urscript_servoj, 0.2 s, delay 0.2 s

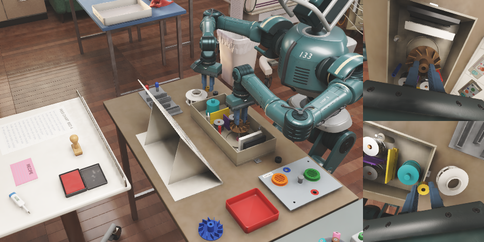R joints 94 66 -89 127 -86 93 -150, 355 -253 132, 1 0 -100, 52 -86 0, 23. L joints 84 18 -82 111 -93 98 3, 356 6 116, 0 0 -100, 100 0 0, 21. Torso joints 388. Base. Camera 1068 1013 1008, -34 -74 -59, -90 44 -4
servoj([1.6411, 1.1585, -1.5486, 2.2243, -1.5010, 1.6209, -2.6159]) # right
rq_move(201) # right
servoj([1.4716, 0.3073, -1.4359, 1.9371, -1.6233, 1.7041, 0.0532]) # left
rq_move(207) # left
set_torso([0.388])
set_base([0.000, 0.000, 0.0000])

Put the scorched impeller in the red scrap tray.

rq_move(255) # right
servoj([1.5132, 0.5228, -1.3641, 1.9410, -1.5529, 1.7586, -0.1513]) # left
rq_move(255) # left
set_base([0.000, 0.000, 0.0001])
